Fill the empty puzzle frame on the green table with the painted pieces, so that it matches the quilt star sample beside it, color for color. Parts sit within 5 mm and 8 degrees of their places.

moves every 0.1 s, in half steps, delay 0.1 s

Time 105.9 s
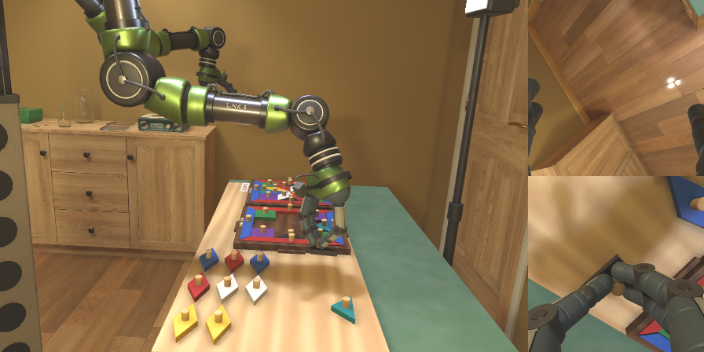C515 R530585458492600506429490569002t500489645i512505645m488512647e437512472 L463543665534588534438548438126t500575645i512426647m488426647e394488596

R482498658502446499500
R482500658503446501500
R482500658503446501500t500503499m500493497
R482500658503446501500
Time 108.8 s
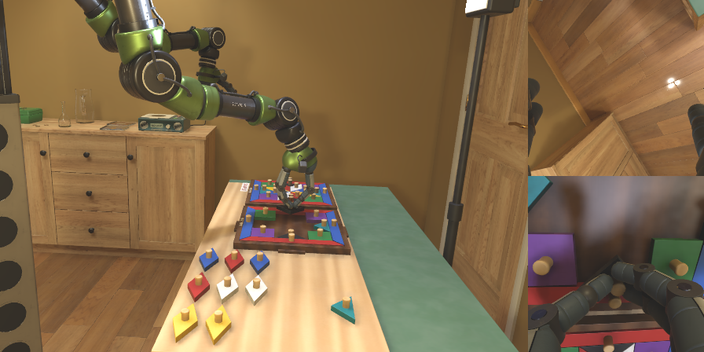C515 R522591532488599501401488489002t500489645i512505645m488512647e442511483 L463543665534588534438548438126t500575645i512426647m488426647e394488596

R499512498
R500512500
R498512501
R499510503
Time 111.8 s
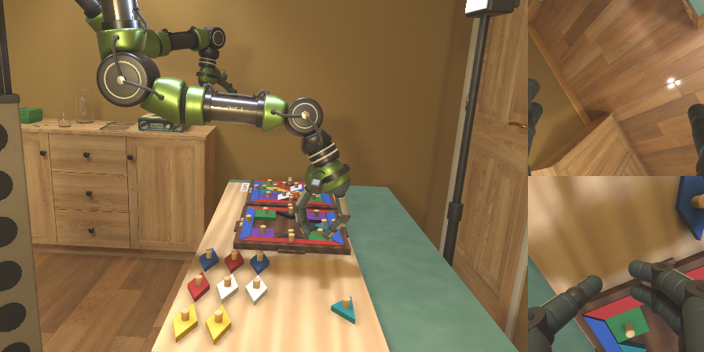C515 R532586466490599504407489535023t500479645i512520646m488520647e435512472 L463543665534588534438548438126t500575645i512426647m488426647e394488596

R519498347497532499500
R521498351497530499500
R518506364497528499500
R516514382498524501500
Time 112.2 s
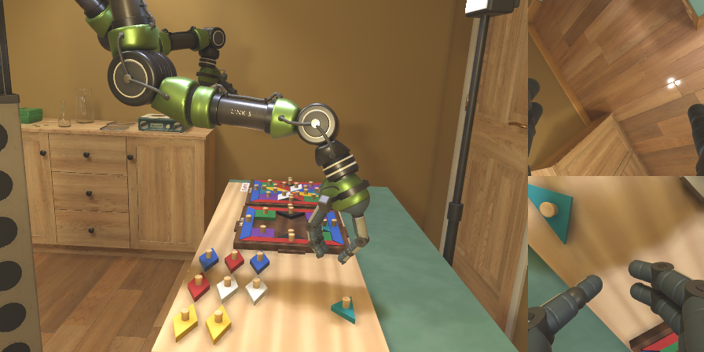C515 R535585439491599506416489552023t500479645i512520646m488520647e443511468 L463543665534588534438548438126t500575645i512426647m488426647e394488596

R510520411500518500500
R506518439500512500500
R503512468
R498504488497502499500
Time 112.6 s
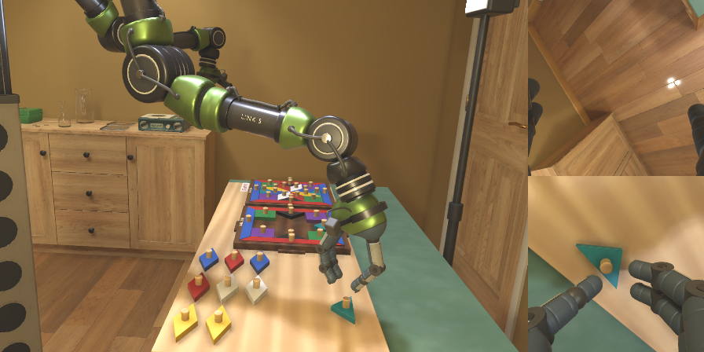C515 R538589422492599507423489562023t500479645i512520646m488520647e452509462 L463543665534588534438548438126t500575645i512426647m488426647e394488596

R497500497
hold
hold
hold
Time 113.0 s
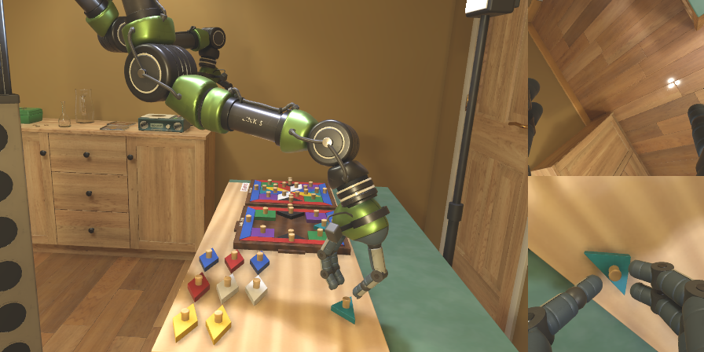C515 R538590420492599507423490563023t500479645i512520646m488520647e453508461 L463543665534588534438548438126t500575645i512426647m488426647e394488596

hold
R498498501
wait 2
R498514501500502500500t500505500i500496500m500494500
R499530503
R498534501i500496500
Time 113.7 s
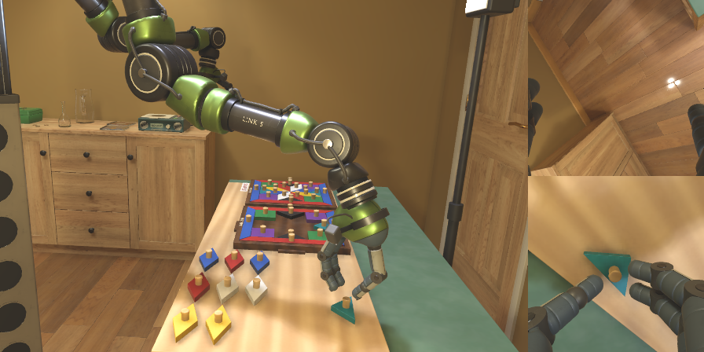C515 R538591420492599507424490564020t500481645i512518646m488518647e453508461 L463543665534588534438548438126t500575645i512426647m488426647e394488596

R498528501t500505500i500495500m500494499
R496516501t500505500m500494499
Ri500495500m500495500
Rt500499500i500495500m500500501
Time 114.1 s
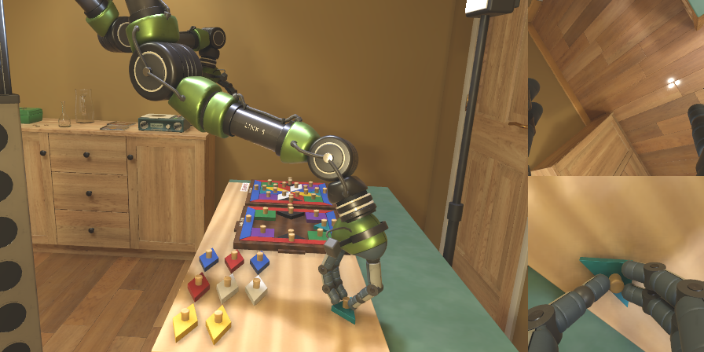C515 R538596420492599507424490564009t500486645i512513646m488511646e455508460 L463543665534588534438548438126t500575645i512426647m488426647e394488596

Rt500499500i500495500m500501500
Ri500495500
Ri500495500
Rt500501500i500499500m500498500
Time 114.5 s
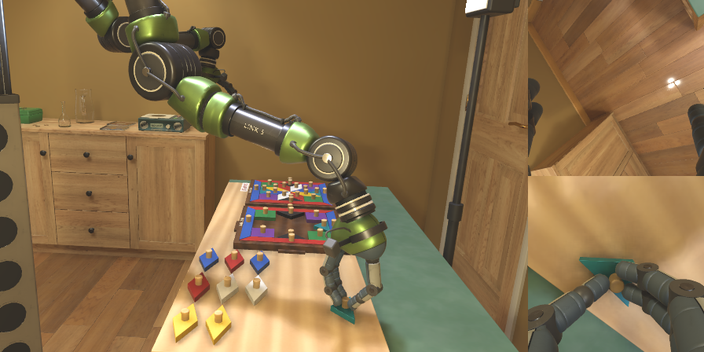C515 R538596421492599507424490564007t500486646i512508647m488512647e455508460 L463543665534588534438548438126t500575645i512426647m488426647e394488596

Rt500505499i500498499m500495499
R497498499t500504500i500498500m500496500
Rt500501500i500499500m500499500
Rt500503498i500498499m500496498
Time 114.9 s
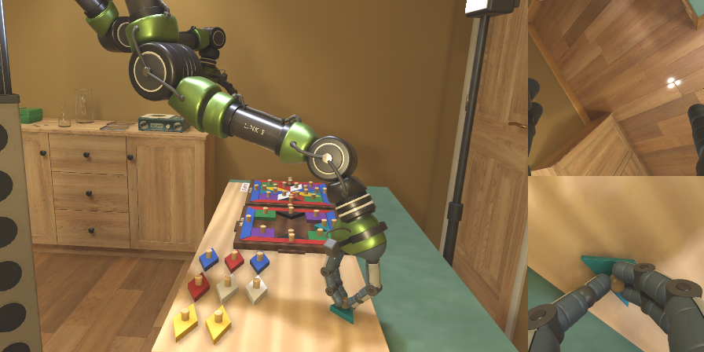C515 R538596420492599507424490564003t500488646i512505646m488511647e455508460 L463543665534588534438548438126t500575645i512426647m488426647e394488596

R498496501t500504498i500498499
R498486501t500505498i500496499m500494498
R498474501
R497462499
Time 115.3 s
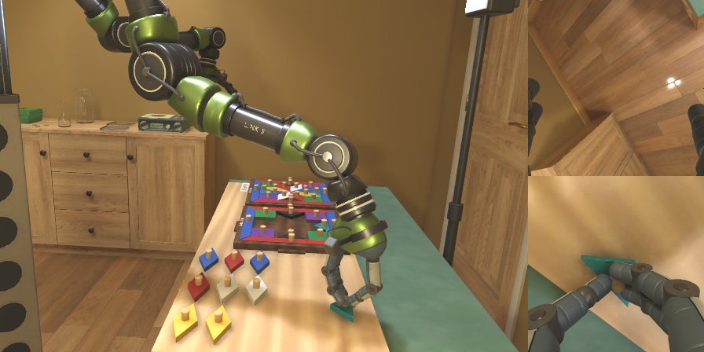C515 R538595420492599507424490564001t500489645i512503645m488511647e455508460 L463543665534588534438548438126t500575645i512426647m488426647e394488596

R496454501500502500500m500494498
R491452511500512500500
R486454528500524500500
R473470555500548500500
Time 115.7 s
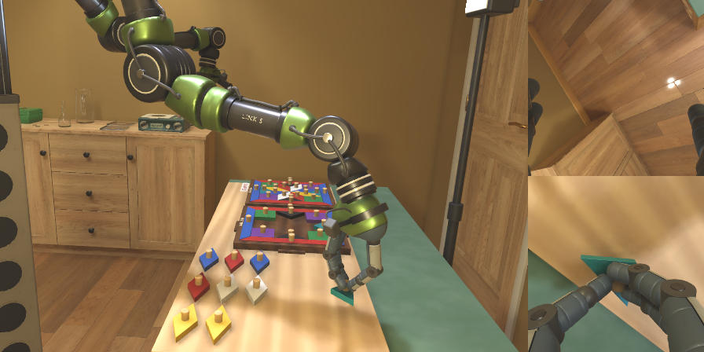C515 R537587421492599507426490567000t500489645i512501645m488511647e452509462 L463543665534588534438548438126t500575645i512426647m488426647e394488596

R465484576500568500500
R458494588500582500500
R457496591500586500500
R458498593500588500500
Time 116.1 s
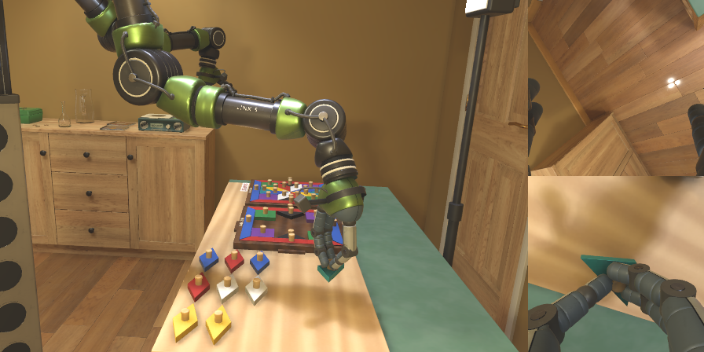C515 R532585435496599509459490591000t500489645i512501645m488511647e445511467 L463543665534588534438548438126t500575645i512426647m488426647e394488596

R458500593500588500500
R460498594500588500500
R460498594501586502500
R463498595503586501500
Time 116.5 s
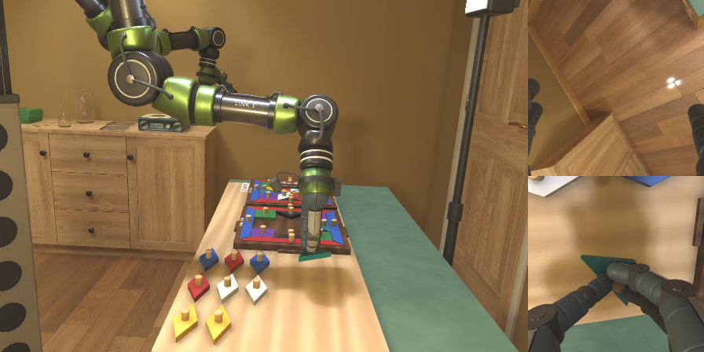C515 R525585452502600510512490599000t500489645i512501645m488511647e441512471 L463543665534588534438548438126t500575645i512426647m488426647e394488596

R463500595502586499500
R461500596503588497500
R459500597506588492500
R458500595510586484500
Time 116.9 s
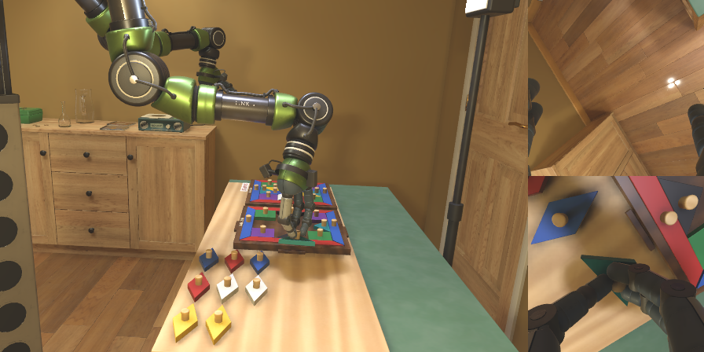C515 R519585469509599507561489579000t500489645i512501645m488511647e440512473 L463543665534588534438548438126t500575645i512426647m488426647e394488596

R458500595512586479500
R460500594516586483500
R462498594517586488500
R464498593518586498500t500503499m500493497
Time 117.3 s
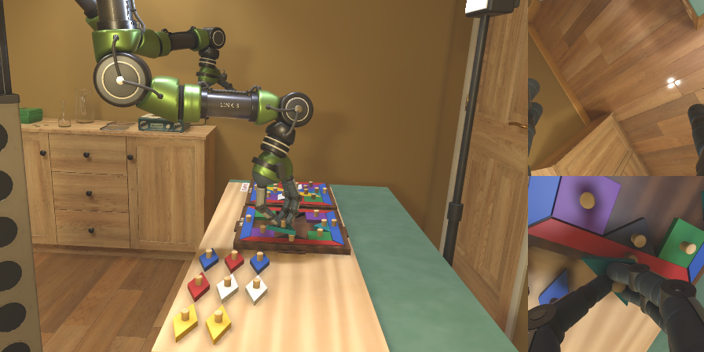C515 R512585486523597504590477536000t500489645i512501645m488511647e432513473 L463543665534588534438548438126t500575645i512426647m488426647e394488596

R467498594518586509500
R471498595512588519500
R473498594507586523500
R472500586503580522500
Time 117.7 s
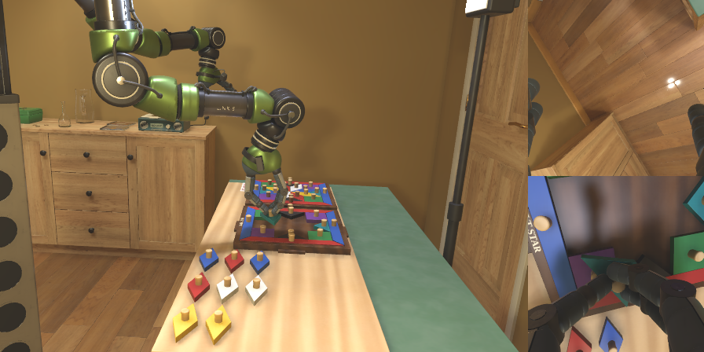C515 R506585502519598499597481484000t500488645i512501645m488510647e430513474 L463543665534588534438548438126t500575645i512426647m488426647e394488596

R475500575503568516500
R480506557503552510500
R487514538503536503500
R491520519503520501500
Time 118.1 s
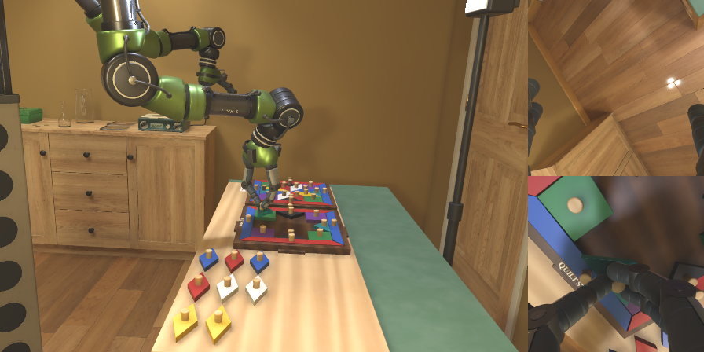C515 R502585514509599493584489447000t500488645i512501645m488510647e433512475 L463543665534588534438548438126t500575645i512426647m488426647e394488596

R496522508
R499520503
R500518500
hold
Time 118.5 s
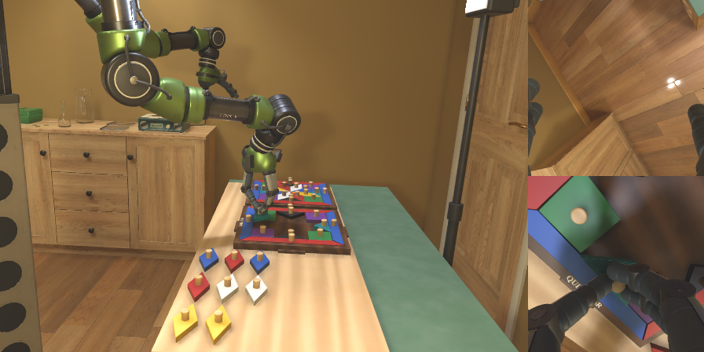C515 R501589516508599494581490442000t500488645i512501645m488510647e434512476 L463543665534588534438548438126t500575645i512426647m488426647e394488596

R499504498501500497500
hold
hold
R498498501500500500500
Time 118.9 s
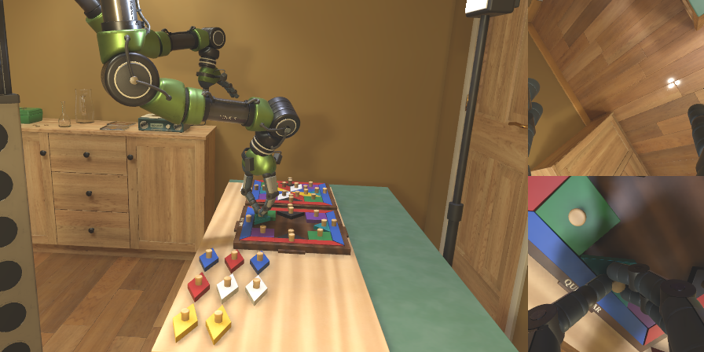C515 R502590516509599494581489442000t500488645i512501645m488510647e434512475 L463543665534588534438548438126t500575645i512426647m488426647e394488596

hold
hold
R497498497497498503500
R494498495495496506500
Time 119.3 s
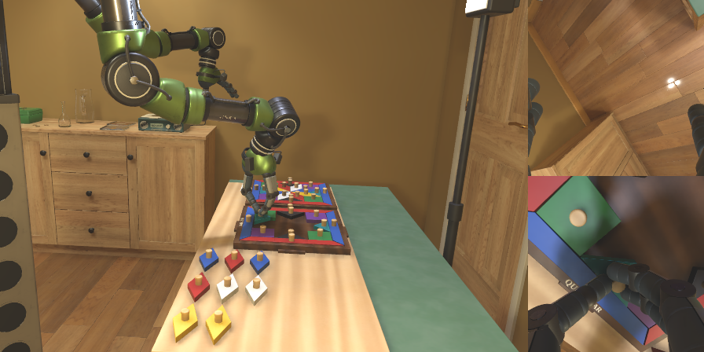C515 R502590516509599494581489442000t500488645i512501645m488510647e434512476 L463543665534588534438548438126t500575645i512426647m488426647e394488596

hold
R497500499499498503500
R499504498
R499508498
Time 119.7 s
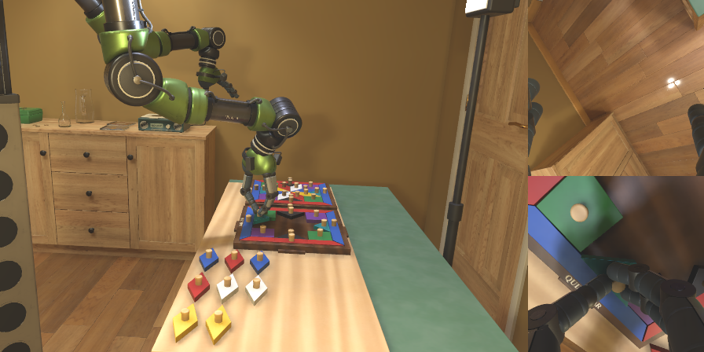C515 R501591516506599492582490444000t500488645i512501645m488510647e435512476 L463543665534588534438548438126t500575645i512426647m488426647e394488596

R497510499
R497512499
R496512499
R496510499
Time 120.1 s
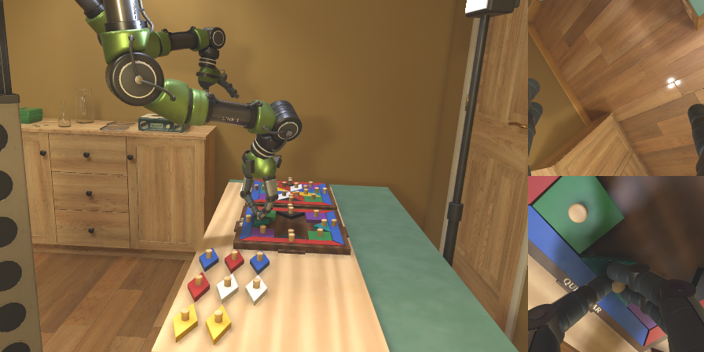C515 R501593516506600492582491444000t500488645i512501645m488510647e436512476 L463543665534588534438548438126t500575645i512426647m488426647e394488596

R496508499
hold
R497502499
hold
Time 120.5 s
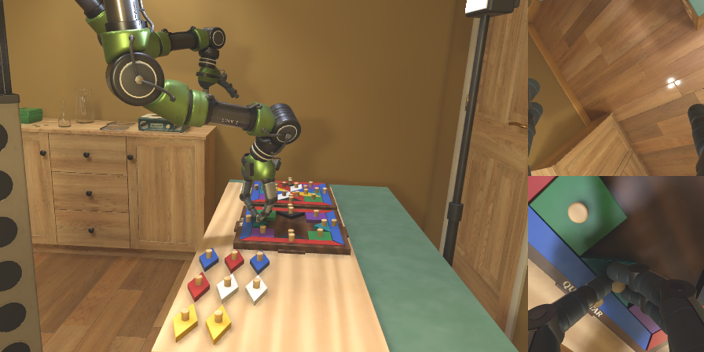C515 R501594516506599492582491444000t500488645i512501645m488510647e436512476 L463543665534588534438548438126t500575645i512426647m488426647e394488596

hold
hold
R500498500500502500500t500501500m500496499
Rt500501500m500499500
R499498498500504500500t500499500i500502500m500502500
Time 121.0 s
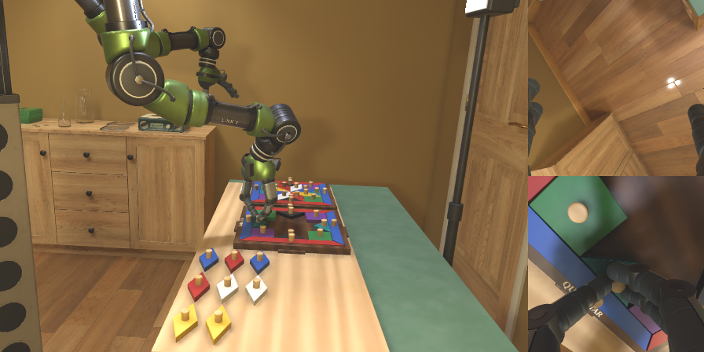C515 R501594516506599492582491444000t500488645i512501645m488510647e436512476 L463543665534588534438548438126t500575645i512426647m488426647e394488596

R497496499t500497500i500503500m500503500
R497490499t500496499i500505500m500504499
R497482499t500492500i500513501m500508500
R497470499t500493500i500515501m500507500
